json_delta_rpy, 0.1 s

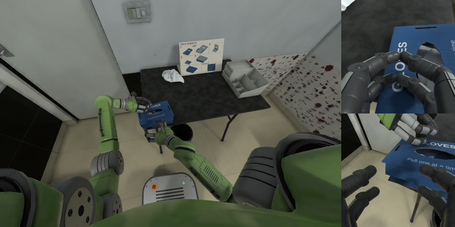R 397 55 840, 71 53 -46, 57 -82 -7, 60, tips 18 -38 146, 18 38 146, -18 38 146, -18 -38 146. L 579 80 814, 27 -80 -54, -95 -31 -1, 0, tips 18 8 146, 18 -5 146, -18 -9 145, -18 4 143. Base. Head -7 56. Camera 100 -9 1409, 55 -7 -83, -12 -99 0

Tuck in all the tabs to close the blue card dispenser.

{"right": {"position": {"x": 1.8, "y": -2.5, "z": 9.3}, "rotation": {"roll": -1.2, "pitch": 3.7, "yaw": -0.5}, "grip": 0.47}}
